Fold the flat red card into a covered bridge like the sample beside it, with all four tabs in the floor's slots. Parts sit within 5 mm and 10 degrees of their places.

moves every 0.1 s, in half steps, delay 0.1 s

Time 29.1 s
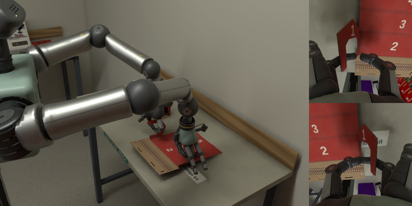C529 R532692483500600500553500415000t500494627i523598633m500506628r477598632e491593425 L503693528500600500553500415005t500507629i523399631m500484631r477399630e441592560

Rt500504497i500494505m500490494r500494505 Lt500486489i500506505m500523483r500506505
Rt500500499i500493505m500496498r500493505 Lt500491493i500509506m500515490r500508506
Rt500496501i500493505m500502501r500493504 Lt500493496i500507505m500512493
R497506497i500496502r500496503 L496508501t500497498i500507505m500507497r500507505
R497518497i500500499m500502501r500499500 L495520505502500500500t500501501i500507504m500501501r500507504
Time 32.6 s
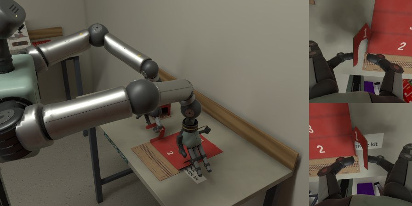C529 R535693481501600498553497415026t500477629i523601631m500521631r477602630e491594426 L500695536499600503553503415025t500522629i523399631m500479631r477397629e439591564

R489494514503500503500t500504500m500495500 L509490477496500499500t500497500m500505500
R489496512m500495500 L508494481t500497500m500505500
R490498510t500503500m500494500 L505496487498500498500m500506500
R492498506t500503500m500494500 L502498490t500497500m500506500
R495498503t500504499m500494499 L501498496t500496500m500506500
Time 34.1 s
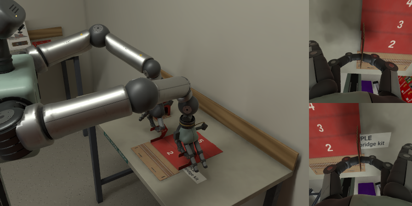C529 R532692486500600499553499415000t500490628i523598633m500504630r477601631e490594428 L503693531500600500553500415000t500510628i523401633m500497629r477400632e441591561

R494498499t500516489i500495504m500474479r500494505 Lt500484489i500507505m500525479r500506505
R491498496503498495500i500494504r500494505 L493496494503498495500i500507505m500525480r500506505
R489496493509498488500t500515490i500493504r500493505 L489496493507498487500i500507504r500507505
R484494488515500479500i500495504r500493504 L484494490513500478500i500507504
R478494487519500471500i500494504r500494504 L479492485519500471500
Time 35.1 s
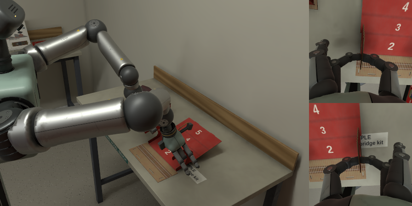C529 R526690482532592520553500415000t500491627i523585643m500504629r477582643e493591402 L497692527532593520553500415000t500510627i523420644m500497629r477413641e437587565

R485502493510500482500 L487502493512500484500
R482504490510500482500r500497501 L482502490512500482500
R476506486512500482500i500498501r500498501 L476506486513500480500
R473508484509498488500 L473508484509500488500
R471512481 L473510484
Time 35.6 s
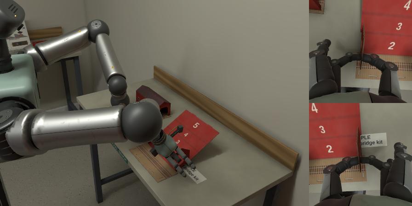C529 R522691479547583529553500415000t500491627i523585642m500504629r477579645e492593393 L493692524547583529553500415000t500510627i523422645m500497629r477414642e440586559

R469514483498500498500 L471514483
R465516482496500499500 L467516482502500500500
R463518481494500499500 L464518479503500503500
R466522480492500498500e503502515 L464522477505500505500e521500453
R470522481492500498500 L470524481507500506500e521490443
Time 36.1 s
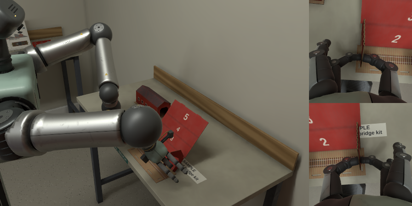C529 R514694474549582528553497415000t500491627i523583643m500504629r477578645e492595391 L485695519547583531553502415000t500510627i523422645m500497629r477414642e444588553

R477520484493500496500 L474522486507498506500e518496449
R478520487492498498500 L476522486505498507500e514508464
R480520489494498501500 L478522489503500505500e513520480
R485516493496500501500 L483518492501500504500e508512481
R489514495496500501500 L485516495e505504485
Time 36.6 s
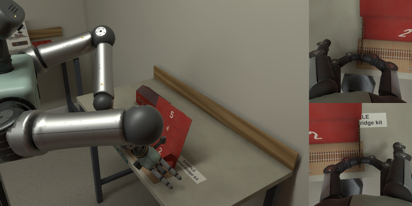C529 R509698471552582525553493415000t500491627i523583643m500504629r477578645e493596394 L480700516545582536553508416000t500510627i523422645m500497629r477414642e448587541

R493510496 Le502500490
hold
L496506499
hold
hold
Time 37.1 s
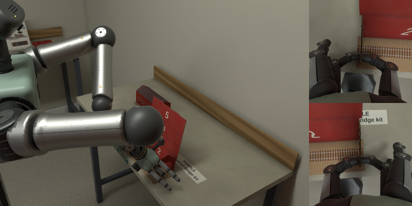C529 R508700470552582525553492415000t500491627i523583643m500504629r477578645e493597395 L479701515545582536553508416000t500510627i523422645m500497629r477414642e449587538

R497506495 L492508500
R495510493 L487512501
R494514492 L487514501
R491514494 L488514497
R491512494 L490514498
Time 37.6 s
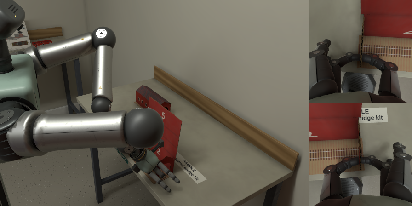C529 R508701469552582525553492415000t500491627i523583643m500504629r477578645e493598394 L478703516545582536553508416000t500510627i523422645m500497629r477414642e449588538

R493512494 L490512498
R495512497 L492514498
R497514497 L494516499
R496516499 L494516499
R496518499i500498501m500475481 L494520499
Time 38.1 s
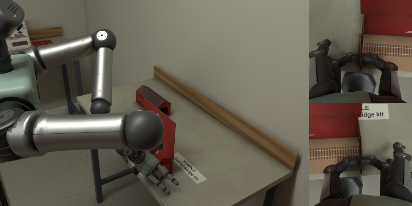C529 R507703469552582525553492415000t500491627i523583643m500504628r477578645e493599394 L477704515545582536553508416000t500510627i523422645m500497628r477414642e450590537

R497518497
R497518497
L494518499
hold
hold
R497518497 L494520499
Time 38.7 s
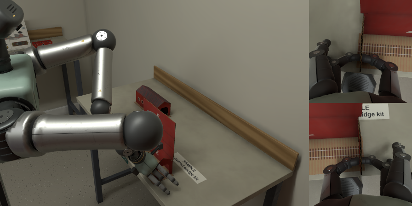C529 R507703469552582525553492415000t500491626i523582644m500504628r477578645e494600394 L477705515545582536553508416000t500509626i523422645m500497628r477414642e450590537

R497520497e502522498 L494522499
R497522497e505532497 L494524499
R497524497e503530497
Re504524501
hold
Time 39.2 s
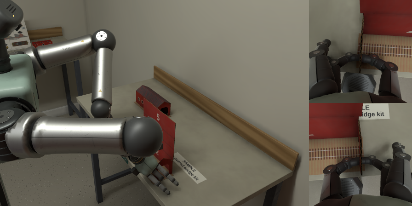C529 R507703469552581525553492415000t500492626i523582644m500504627r477578645e494603392 L477705515545582536553508416000t500509625i523422645m500496627r477414642e450591537

hold
R496512499t500508496m500484492 L496512499t500492496m500516492
R498502502t500501500m500497500 L498500500t500499500m500503500
R498500502t500499500m500499500 L498500498t500501500m500501500
Rm500499500 L498500498
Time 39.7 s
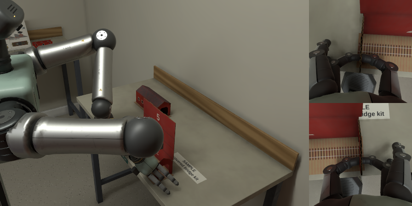C529 R507703469551582524553492416000t500491626i523582644m500505628r477578645e494603392 L477705515544583535553508416000t500510626i523422645m500496628r477414642e450590538

Rt500499499m500499499 L498500500t500501499m500501499
Rt500499499m500499499 Lt500501500m500501499
Rt500495500m500502499 Lt500505501m500498499
Rt500491502i500510494m500509501r500512494 Lt500509502i500488494m500491500r500492495
Rt500490503i500515490m500511502r500514492 Lt500510502i500486492m500489501r500488491
Rt500494503i500516489r500517489 Lt500506502i500483490m500490502
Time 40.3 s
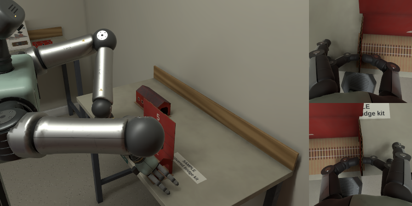C529 R507703469551583524553492416004t500486626i523583643m500508628r477580644e494603393 L477705515543583536553508416004t500514627i523421644m500492628r477413641e450590537

Rt500498501i500511492m500504501r500514489 Lt500501501i500485490m500496502r500490492
R494498499t500500501i500508493r500511492 L494500499t500500501i500488492m500498501r500493494
R481490492497500503500t500497501i500505496m500504501 L480494489497500503500t500502501i500493494m500497501
R465480482496502509500t500497501i500504497r500504497 L462488479494500507500i500497497
R456466476495502513500 L453484473491500512500i500498498
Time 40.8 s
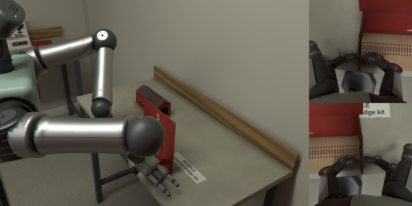C529 R506703468550583523553491416019t500481628i523600631m500517630r477601630e494602393 L476704514542584535553508416019t500519628i523399631m500483630r477399630e450590537

R456452478492502517500t500499500m500501500 L450484476488500516500
R467432491492502519500t500497500m500503500r500502498 L457488498486498515500m500499500
R481414504491502521500t500493500m500507500e483432494 L464492525486498515500i500496496
R488398516491502521500t500490502m500510500e480428496 L465494545486500517500
R488384524493502521500t500488502m500512502e475426501 L463496555486500517500t500501500m500499500
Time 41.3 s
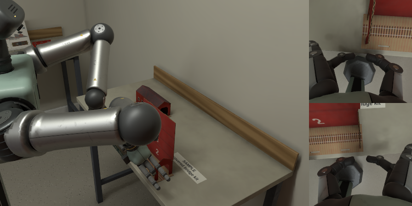C529 R496688464537591517553494415028t500477629i523602630m500522631r477601631e491589390 L465701512531591526553507415023t500521629i523400632m500480630r477398629e446586547

R488378534493502523500t500487507m500512507e467410517 L465498564488498518500t500505500i500497498m500495500
R488380544491500523500t500487511m500512511e463406537 L473500564488498516500t500508500m500492500
R493400548492500519500t500487514m500510513e465418545 L487500550491500512500t500511500i500497497m500489500
R498426545495500513500t500488510m500511509e471442545 L495502538494500509500t500512504m500488504e464514549
R501438539495500511500t500488506m500511505e480462543 L502500527496500507500t500513509i500499499m500488509e470520540
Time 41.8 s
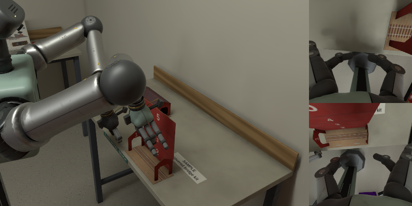C529 R494658473519598509553498415064t500459639i523602630m500540641r477601631e482566395 L457701527517597516553505415036t500527629i523398630m500473631r477398629e431585571

R503438540495500511500t500488502m500511502e483470547 L502500525496500507500t500507509m500502501e474520535
R506436557495500513500t500488500m500511501e470458569 L509500523496498507500t500498500m500503496e480514524
R508438572493500515500t500489499m500512500e467460593 L516500520496498507500t500499497m500501497
R517454578491498510500t500489499m500512500e472478606 L520500519496500509500t500502501m500493505
R525474578490494508500t500488500m500512500e468488616 L524500520494500507500t500508507m500490511
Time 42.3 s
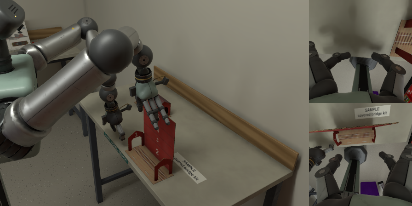C529 R495641487507600504553500415098t500441645i523602630m500557647r477601631e474555411 L459701534509599512553505415048t500535634i523397629m500469632r477398629e424589579

R536488576489490504500t500490501m500512500e456496630 L527502518497500505500t500509510m500493511
R541490573490488500500t500492501m500510500e452510631 L525502518497500503500t500510508m500490508
R525492543494492499500 L514500509t500511505m500489505
R507496514t500495499 Lt500511502m500487502
Rt500496499 Lt500513501m500488501
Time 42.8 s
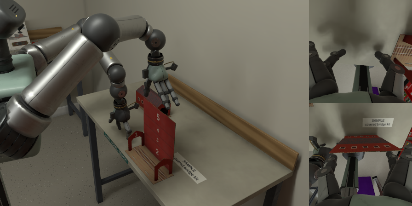C529 R503638506503600495559494420126t500428646i523602630m500574647r477601630e464555441 L465702539504600508553505415077t500548644i523397629m500453646r477398629e423589580

L499496494t500513500m500488500
Lt500513500m500488500
Lt500512500m500488500
R500500500 Lt500512500m500488500
R500500498 L500500500t500507501m500491500
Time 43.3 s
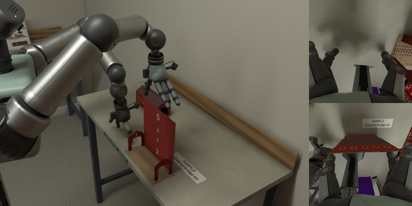C529 R503638506504600495559494420126t500424645i523602630m500574647r477601630e464555441 L466702538505600509553505415113t500566646i523397629m500435647r477398629e423589580

R499500496 Lt500506500
Lt500504499
hold
hold
R497506495 L506502483
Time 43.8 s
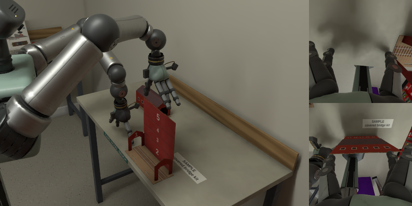C529 R504638506504600495559494420126t500424645i523602630m500574647r477601630e464555441 L466702539505600509553505415126t500575645i523397629m500426647r477398629e423589580

R495512493 L515504471498498498500
R498514491 L515504471
R499514494 L511506478498500500500
R497514497 L505512489498500500500
R495512497 L499514496
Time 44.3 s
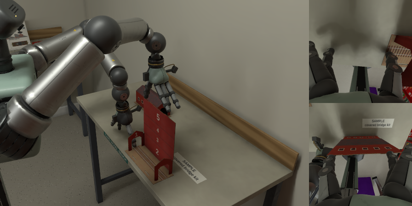C529 R504641505504600495559494420126t500424645i523602630m500574647r477601630e466556440 L469704534505600508553504415126t500576645i523397629m500426647r477398629e427591577

R489512493500498498500 L498512498
R484514488503498497500 L498512498
R476520480503498495500
R470526477502498492500t500502501 Lt500499501
R465532474503494488500t500505502
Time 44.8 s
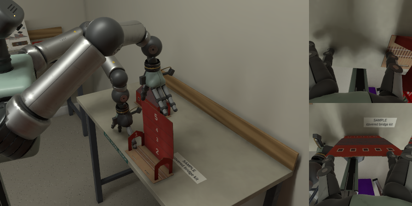C529 R500643504505600499560496420126t500421643i523602630m500574647r477601630e469556434 L469706533507600506554501416126t500577644i523397629m500426647r477398629e427593578

R463536473504490482500t500507503
R466538478502484480500t500508504 Lt500498501
R471536483501478480500t500507504
R477538491501472478500t500506503
R488540499501468478500 Lm500501500
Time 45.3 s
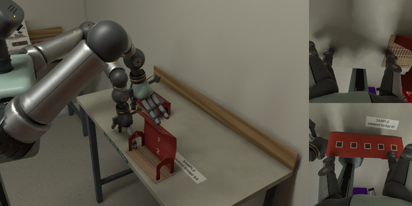C529 R491651498517598507569493428126t500424645i523602630m500574647r477601630e472555422 L469706533507600505554501416126t500577645i523397629m500426647r477398629e427593578

R495534503500472482500 Lt500497501
R501526506499480487500
R505520507498484489500t500501500
R505520507498482489500
R509522512499476487500t500499500
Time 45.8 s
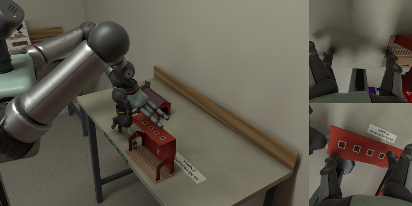C529 R490659500529595513582482446126t500427646i523602630m500574647r477601630e473556424 L469706533507600505554501416126t500576645i523397629m500426647r477398629e427593578

R514524518499474487500
R515522516500478490500t500499500
R513516513501484496500 Lt500496501
R509510506
Rt500500499
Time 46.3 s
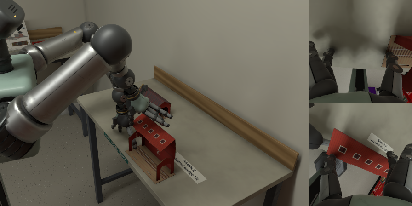C529 R494664504533593519590475464126t500425646i523602630m500574647r477602630e474558426 L469706533507600505554501416126t500577644i523397629m500426647r477398629e427593578

Lt500496502
R498498498
hold
Lt500495502
hold
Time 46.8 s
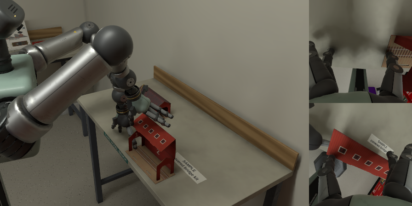C529 R494665504533593519590475464126t500424644i523602630m500574647r477602630e474559426 L469706533507600505554501416126t500577644i523397629m500426647r477398629e427593578

Rt500501501 Lt500495502
hold
hold
R504508493508502512500
R507516485514506522500t500502501
R502514480513512517500 Lt500495503
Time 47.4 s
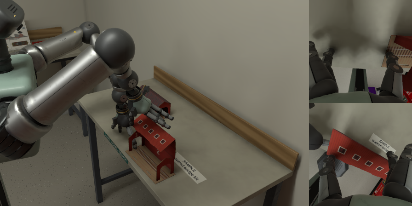C529 R494666503527594522591482463126t500424645i523602630m500574647r477602630e476560424 L469706533507600505554500416126t500576644i523397629m500426647r477398629e427593578

R490508479508516508500
R476510480504516499500r500501499 Lt500495503
R466516476500514492500r500501499
R465524476496514489500
R466532476496516489500 Lt500495502
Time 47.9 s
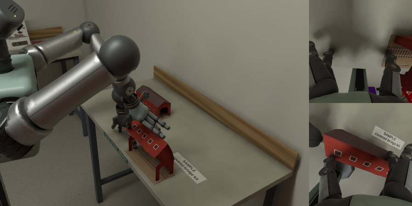C529 R490670498528593523586486451126t500424645i523602630m500574647r477602630e479562418 L469706533507600505554500416126t500576645i523397629m500426647r477398629e427593578

R468542478495516487500r500502498e488504563
R471546481491516484500
R478544487493516484500 Lt500495501
R485542493494518488500
R493538494496520491500m500499500
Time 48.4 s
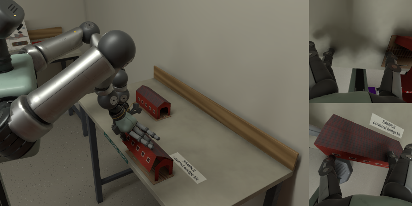C529 R483681493543590513575473440126t500424645i523602630m500575647r477602630e475564434 L469706533507600505553500416126t500576645i523397629m500426647r477398629e427593578

R500532498496520491500 Lt500494502
R504528501497518493500
R504524501499516496500
R506520499500512498500m500497501 Lt500493503
R508516500500510500500
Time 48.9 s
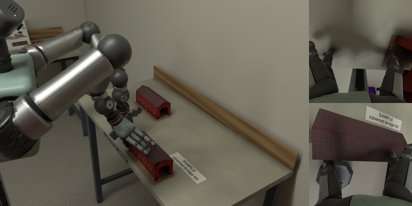C529 R483688494551586502563465431126t500425645i523602630m500577645r477602630e472570449 L469706533507600505554501416126t500577644i523397629m500426647r477398629e427593578

R508514500502508502500m500494502
R508514500505506503500m500493503 Lt500493503m500499500
R509516498507504504500m500492504
R507518497509504506500m500490505e528522476 Lm500500501
R507518495510504509500m500488505e539528464 Lt500492503m500501500
